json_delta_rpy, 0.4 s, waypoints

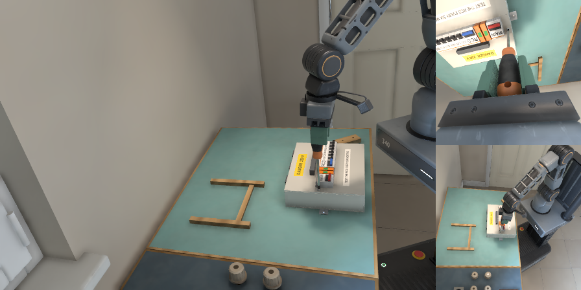R 409 22 227, 5 -3 -100, 54 84 1, 31. Base. Camera 755 797 703, -10 -87 -49, -97 20 -16

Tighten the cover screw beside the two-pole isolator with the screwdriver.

{"arm": {"position": {"x": 5.1, "y": 3.5, "z": -3.1}, "rotation": {"roll": -0.1, "pitch": 0.2, "yaw": -41.9}, "grip": 0.23}}
